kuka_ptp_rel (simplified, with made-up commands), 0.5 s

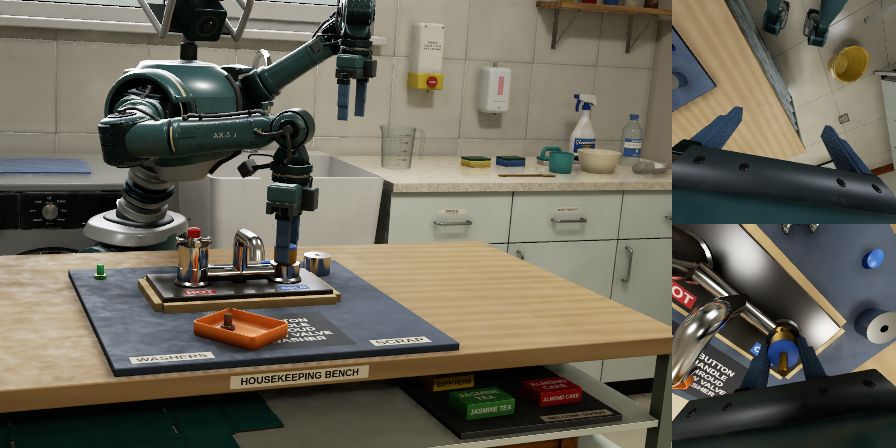R joints 81 70 -71 78 85 -99 2, 470 -500 80, 0 -1 -100, -8 100 0, 37. L joints 126 10 -95 80 -56 97 -110, 418 -8 277, 0 0 -100, 0 100 0, 110. Torso joints 342. Base. Camera 1014 -1974 458, -29 93 -20, 95 31 6

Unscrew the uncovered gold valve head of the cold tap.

R: PTP_REL {A1 3.02, A2 -0.02, A3 -4.05, A4 -0.41, A5 1.20, A6 0.73, A7 -57.92}
R: GRIP(1.1)
L: PTP_REL {A1 -0.04, A2 -0.14, A3 -0.02, A4 -0.30, A5 0.00, A6 0.10, A7 -0.14}
